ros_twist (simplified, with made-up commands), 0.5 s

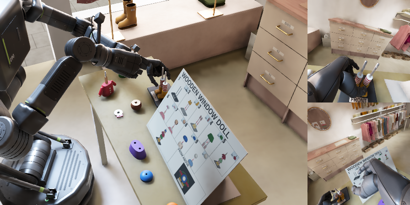R 571 -131 376, 28 71 -65, 93 -37 0, 24, tips 15 20 124, 15 74 125, 6 43 74, -10 40 66, -21 39 60. L 649 126 85, 52 -57 -64, -74 -67 0, 38, tips 15 -10 124, 15 -83 126, 6 -43 74, -10 -41 65, -21 -40 59. Base. Camera 647 -947 982, -2 72 -70, 100 4 1

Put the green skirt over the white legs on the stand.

right_twist: {linear: {x: 0.000, y: 0.000, z: 0.000}, angular: {x: 0.00, y: 0.00, z: 0.00}}
right_gripper: {position: 0.024}
right_thumb: {thumb_x: 0.000, thumb_y: 0.000, thumb_z: 0.000}
right_index: {index_x: 0.000, index_y: 0.000, index_z: 0.000}
right_middle: {middle_x: 0.000, middle_y: 0.000, middle_z: 0.000}
right_ring: {ring_x: 0.000, ring_y: 0.000, ring_z: 0.000}
right_little: {little_x: 0.000, little_y: 0.000, little_z: 0.000}
left_twist: {linear: {x: -0.036, y: 0.038, z: 0.038}, angular: {x: 0.03, y: 0.01, z: -0.05}}
left_gripper: {position: 0.038}
left_thumb: {thumb_x: 0.000, thumb_y: 0.000, thumb_z: 0.000}
left_index: {index_x: 0.000, index_y: 0.000, index_z: 0.000}
left_middle: {middle_x: 0.000, middle_y: 0.000, middle_z: 0.000}
left_ring: {ring_x: 0.000, ring_y: 0.000, ring_z: 0.000}
left_little: {little_x: 0.000, little_y: 0.000, little_z: 0.000}
cmd_vel: {linear: {x: 0.000, y: 0.000}, angular: {z: 0.000}}
